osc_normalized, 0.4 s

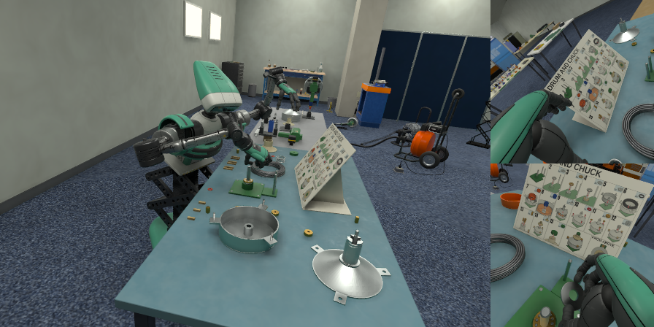R 527 -123 131, -22 34 -92, 82 58 2, 24, tips 17 20 107, 17 73 108, 6 45 63, -11 43 56, -22 42 51. L 417 303 312, 12 -12 -98, -97 20 -14, 96, tips 15 12 123, 21 -106 124, 4 -106 125, -13 -107 122, -28 -104 102. Base. Camera 1116 -1122 598, -51 78 -37, 82 57 8

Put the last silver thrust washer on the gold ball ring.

[-0.225, 0.043, -0.052, -0.014, -0.004, 0.059, 0.81, 0.000, 0.000, 0.000, 0.000, 0.000, 0.000, 0.000, 0.000, 0.000, 0.000, 0.000, 0.000, 0.000, 0.000, 0.000, 0.000, 0.000, 0.000, 0.000, 0.000, 0.000, -1.00, 0.000, 0.000, 0.000, 0.000, 0.000, 0.000, 0.000, 0.000, 0.000, 0.000, 0.000, 0.000, 0.000, 0.000, 0.000, 0.000, 0.000, 0.000]
